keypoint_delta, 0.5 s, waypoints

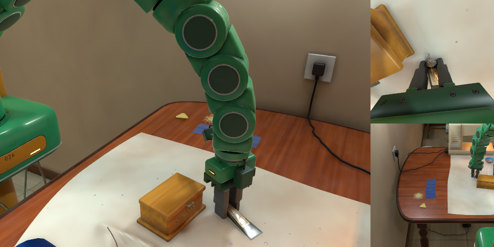R 93 460 532, 0 100 0, 80 0 59, 24. Camera 1233, 1 45 90, 100 -1 0

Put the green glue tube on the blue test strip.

R501447504503501503496501498
